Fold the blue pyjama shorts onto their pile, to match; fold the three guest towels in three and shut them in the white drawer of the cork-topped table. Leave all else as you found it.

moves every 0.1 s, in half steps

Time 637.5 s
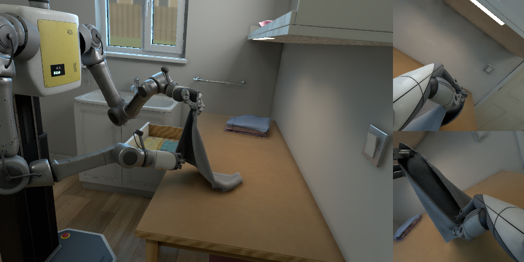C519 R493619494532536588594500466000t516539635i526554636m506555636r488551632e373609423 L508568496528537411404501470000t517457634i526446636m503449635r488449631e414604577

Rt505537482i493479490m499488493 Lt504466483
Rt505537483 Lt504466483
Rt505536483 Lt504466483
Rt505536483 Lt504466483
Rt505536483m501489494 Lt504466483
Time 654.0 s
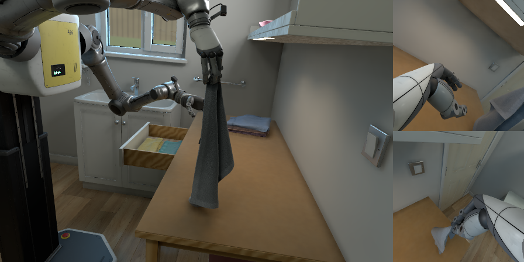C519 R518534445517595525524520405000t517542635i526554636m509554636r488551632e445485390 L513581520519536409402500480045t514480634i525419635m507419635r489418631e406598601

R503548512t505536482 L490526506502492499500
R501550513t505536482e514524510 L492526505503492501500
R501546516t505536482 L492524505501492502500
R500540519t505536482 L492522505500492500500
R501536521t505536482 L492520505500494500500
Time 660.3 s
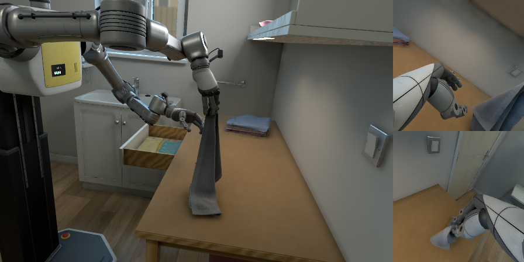C519 R522564476518595524524520405000t517542635i526554636m509554636r488551632e459502414 L509599526540537416410501457047t513480634i525417635m507417635r489417631e405585619

R500496512t505536482 L484504486498482501500t500501500
R501498513t505536482 L482506483500480500500
R500498514t505536482 L484508482499478498500
R500498514t505536482 L484508482499478498500e480540449
R501498516t505536482 L484506482499478498500
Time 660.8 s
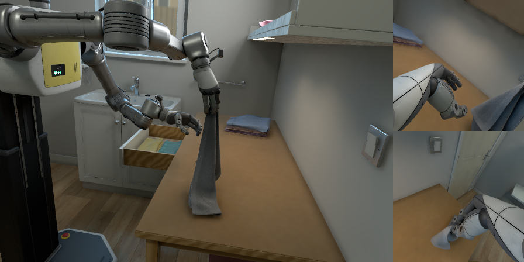C519 R522564480518595525524520405000t517542635i526554636m509554636r488551632e460502417 L506601523554536424419500442048t513481634i525417635m507417635r489417631e399595609

R502498515t505536482 L484506482500480500500
R501498516t505536482 L484508482500478500500
R500498514t505536482 L484508482499478498500
R500498514t505536482 L484506482499478498500
R501498513t505536482 L484506482499478498500
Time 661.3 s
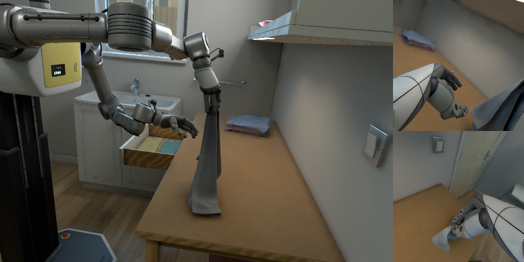C519 R523564484518595524524520405000t517542635i526554636m509554636r488551632e461503422 L503603519568535436431500427048t513481634i525417635m507417635r489417631e393604594

R501498516t505536482 L484508482500478500500e489522445
R501498516t505536482 L484508482500480500500
R501498516t505536482 L485506483499480498500
R501496516t505536482 L485506483499478498500
R500496514t505536482 L484508482500478500500e499512449
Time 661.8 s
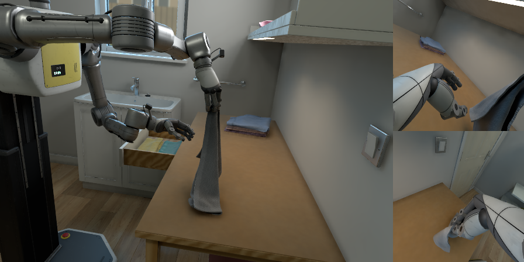C519 R524564489517595524524520405000t517542635i526554636m509554636r488551632e462503426 L500605516579535450446500416048t513481634i525417635m507417635r489417631e389609580

R501496513t505536482 L484508482500478500500e507508455
R502498515t505536482 L487508482499478498500
R501498516t505536482 L488504484499482498500
R500498512t505536482 L490504488500486500500
Rt505536482 L493502493500492500500
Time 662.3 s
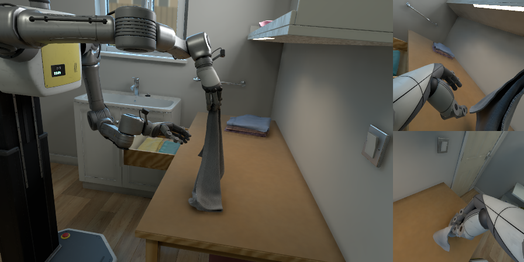C519 R525564492518595524524520405000t517542635i526554636m509554636r488551632e463504430 L497607512587534464461500408048t513481634i525417635m507417635r489417631e388611569

R497498502t505536482 L495500496500496500500
Rt505536482
Rt505536482
Rt505536482
Rt505536482
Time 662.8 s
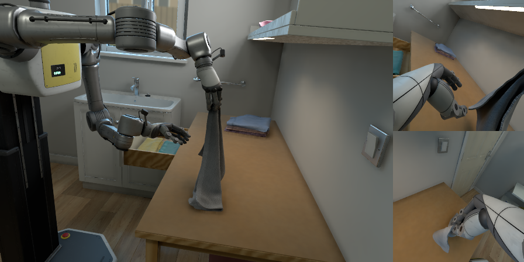C519 R525564493518595525524520405000t517542635i526554636m509554636r488551632e463504431 L497607512587534465463500407048t513481634i525417635m507417635r489417631e388611567

Rt505536482
Rt505536482
Rt505536482
Rt505536482
Rt505536482
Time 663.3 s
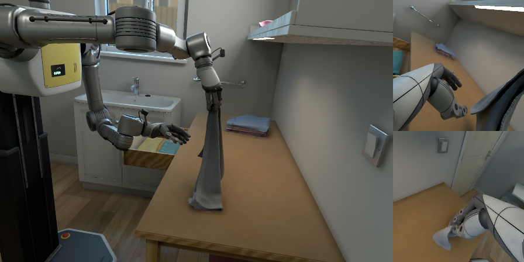C519 R525564493518595525524520405000t517542635i526554636m509554636r488551632e463504430 L497607512587534465463500407048t513481634i525417635m507417635r489417631e388611568

Rt505536482
Rt505536482
Rt505536482
Rt505536482 L500498500
Rt505536482
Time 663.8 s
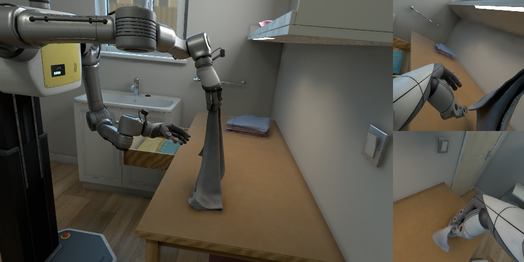C519 R525564493518595525524520405000t517542635i526554636m509554636r488551632e463504430 L497607512587534465463500407048t513481634i525417635m507417635r489417631e388611568

Rt505536482
Rt505536482 L498498501
Rt505536482
Rt505536482
Rt505536482
Rt505536482
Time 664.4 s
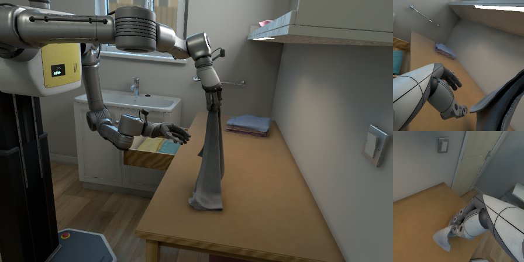C519 R525564493518595525524520405000t517542635i526554636m509554636r488551632e463504430 L497607512587534465463500407048t513481634i525417635m507417635r489417631e388611568

Rt505536482
Rt505536482
Rt505536482
Rt505536482 Lt500501500i500499500r500499500
Rt505536482 L501502494t500503500i500497500m500498500r500497500
Rt505536482 L507504489
Rt505536482 L514506482500498500500
Rt505536482 L521508477
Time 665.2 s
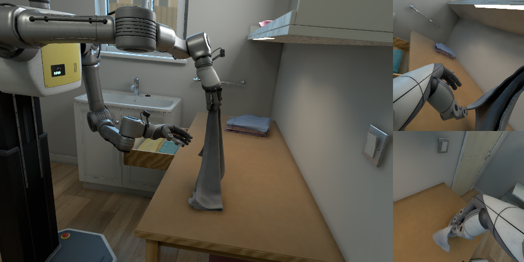C519 R525564493518595525524520405000t517542635i526554636m509554636r488551632e463504430 L500608510588534466464500407053t513484634i525414635m507415636r489414631e390611566

Rt505536482 L525512475500498500500
Rt505536482 L526512477500498500500
Rt505536482 L525512480500496500500
Rt505536482 L526510481e534494479
Rt505536482 L526510481500498500500
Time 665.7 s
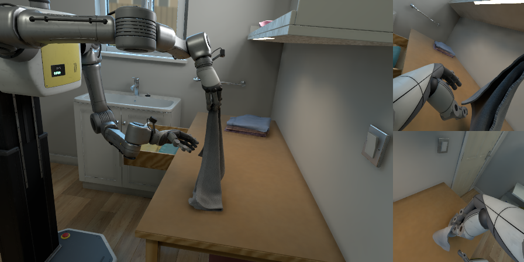C519 R525564493518595525524520405000t517542635i526554636m509554636r488551632e463504430 L507612504588534468466500406053t513484634i525414635m507415636r489414631e396610559

Rt505536482 L528510485
Rt505536482 L528512485
Rt505536482 L529512486500498500500
Rt505536482 L530512488
Rt505536482 L530510488
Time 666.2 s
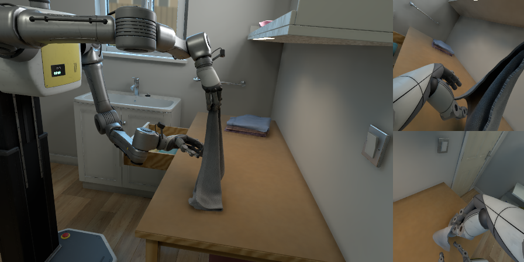C519 R525564493518595525524520405000t517542635i526554636m509554636r488551632e463504430 L515615501589534469467500406053t513484634i525414635m507415636r489414631e403608554

Rt505536482 L525508491
Rt505536482 L519506493
Rt505536482 L510504496
Rt505536482 L502500499500498500500
Rt505536482
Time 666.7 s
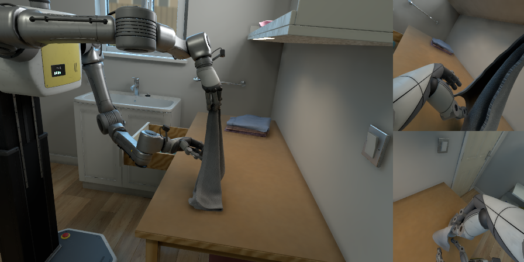C519 R525564493518595525524520405000t517542635i526554636m509554636r488551632e463504430 L519617500589534470468500405053t513484634i525414635m507415636r489414631e407607552

Rt505536482
Rt505536482 Lt500498500i500501500m500501500r500501500
Rt505536482 L500498500t501495500i500505500m500505500r500505500
Rt505536482 L502500499t501495500
Rt505536482 L502500499t501495500i500505500m500505500r500505500
Rt505536482 L502500499500502500500t501496500i500505500m500505500r500505500
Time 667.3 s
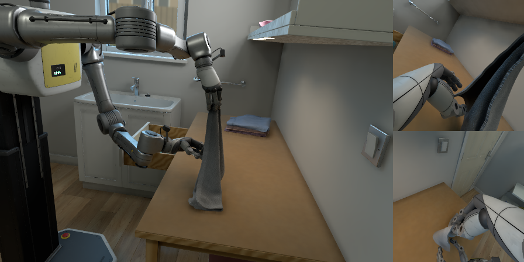C519 R525564493518595525524520405000t517542635i526554636m509554636r488551632e463504430 L520617500589534470468500405041t514478634i525420635m507421635r489420631e407607551

Rt505536482 L502498499t501497500i500505500m500505500r500505500
Rt505536482 L502498499t501497500i500505500m500505500r500505500
Rt505536482 Lt501496500i500505500m500505500r500505500
Rt505536482 Li500505500m500505500r500505500
Rt505536482 Lt501496500i500505500m500506500r500505500
